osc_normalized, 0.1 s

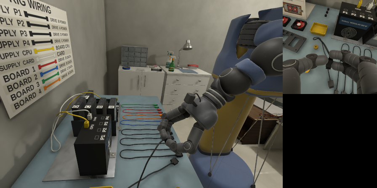R 495 -786 941, 10 -66 -75, -98 -21 5, 4, tips 0 -16 158, 15 7 159, -15 14 160. Base. Camera 787 -901 1231, -91 9 -41, 7 100 7

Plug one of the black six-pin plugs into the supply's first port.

[0.008, -0.079, 0.035, -0.112, -0.014, -0.013, 1.00, 0.000, 0.000, 0.000, 0.000, 0.000, 0.000, 0.000, 0.000, 0.000, 0.000, 0.000, 0.000]
